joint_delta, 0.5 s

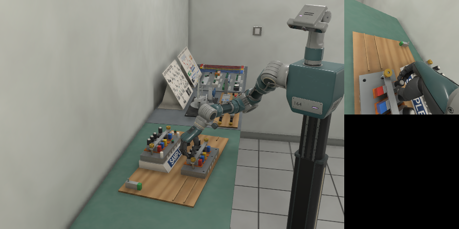R joints -35 37 31 121 32 -64 23, 339 -438 97, -1 0 -100, 92 -40 -1, 14, tips 15 33 123, 23 62 125, 6 63 124, -9 40 61, -21 40 55. Torso joints 842. Base. Camera 1581 572 959, -69 -62 -38, -67 74 -1

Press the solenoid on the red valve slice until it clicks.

R499501502503501497501486t501508498i500496499m501496499r500501496l500501497 B500500500
